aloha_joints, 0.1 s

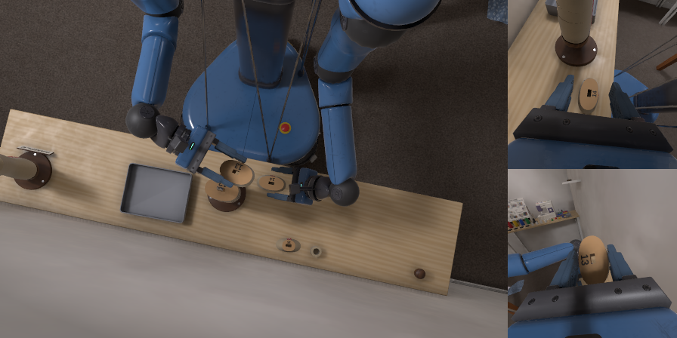R joints -9 -20 133 69 -72 116, 358 28 367, 28 94 -18, 96 -27 5, 52. L joints 19 -11 92 47 -97 72, 346 133 73, 2 -76 -64, -100 -3 0, 63. Torso joints 743. Base. Camera 432 88 1389, -8 -2 -100, -21 98 0
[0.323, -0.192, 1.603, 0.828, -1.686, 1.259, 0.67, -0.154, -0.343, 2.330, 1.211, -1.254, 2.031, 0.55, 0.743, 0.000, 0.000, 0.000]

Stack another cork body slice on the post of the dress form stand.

[0.323, -0.192, 1.602, 0.828, -1.686, 1.259, 0.67, -0.139, -0.242, 2.304, 1.147, -1.441, 2.070, 0.33, 0.743, 0.000, 0.000, 0.000]
